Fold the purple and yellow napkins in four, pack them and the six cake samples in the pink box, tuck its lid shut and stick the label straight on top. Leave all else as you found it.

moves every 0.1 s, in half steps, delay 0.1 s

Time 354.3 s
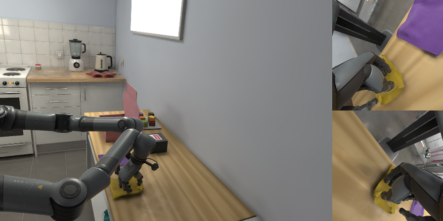C519 R482662462523589539414537466027t517525624i525568624m506569625r485569621e447615379 L473661488543589487587463534027t516475624i525432625m506432624r485431621e389617512

R516500506502500496500 L516500506501500494500
R518500505501500494500 L518498505501500494500
R516498506503500493500 L516498506501500494500
R517498508503500493500 L516498506503500493500
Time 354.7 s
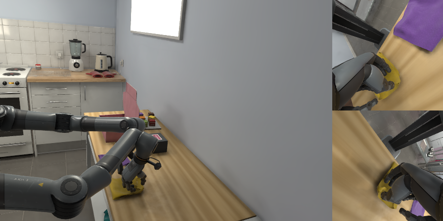C519 R486662463526588541415541466027t517525624i525569624m506569625r485569621e447614381 L476661489546588488585460533027t516475624i526431625m506431624r485431621e391616511

R517498508501500494500 L517500508
R516494506503500493500t500499500i500501500m500501500r500501500 L517494508503498493500t500502500i500499500m500499500r500499500
R512472504504500492500e504484492 L512472504503500491500
R500446500503500491500t500497500i500502500m500502500r500502500e509476484 L500446500505500489500t500502500i500498500m500498500r500498500
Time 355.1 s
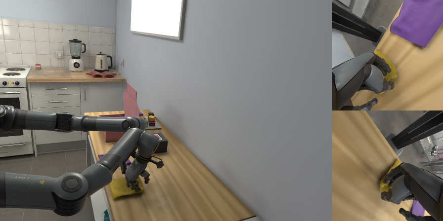C519 R490661465530585542417545467028t517525624i526569624m506569625r485570621e446613383 L480660491550586490583455533029t516475624i526431625m506431624r485430621e392615509

R474436491503500493500t500497500i500503500m500503500r500502500e509484467 L476434492t500503500i500498500m500497500r500498500
R457440483r500502500e508490458 L456440484m500498500r500498500
R468464485 L468464488
L489490495500500500500
